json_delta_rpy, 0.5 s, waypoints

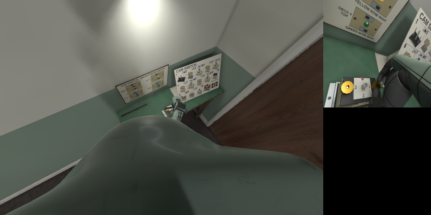R 523 -230 71, 3 -1 -100, 95 -31 3, 10, tips 23 36 128, 24 76 130, 8 54 84, -13 49 75. Camera 91 -14 965, 44 -10 -89, -22 -98 0

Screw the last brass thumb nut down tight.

{"arm": {"position": {"x": 0.2, "y": -0.6, "z": -0.1}, "rotation": {"roll": -0.1, "pitch": 0.0, "yaw": 0.0}, "grip": 0.05, "thumb": {"thumb_x": -15.3, "thumb_y": 3.6, "thumb_z": 0.1}, "index": {"index_x": 13.9, "index_y": -4.5, "index_z": -0.3}, "middle": {"middle_x": 0.0, "middle_y": 0.0, "middle_z": -0.8}, "ring": {"ring_x": 0.0, "ring_y": 1.0, "ring_z": -0.8}}}
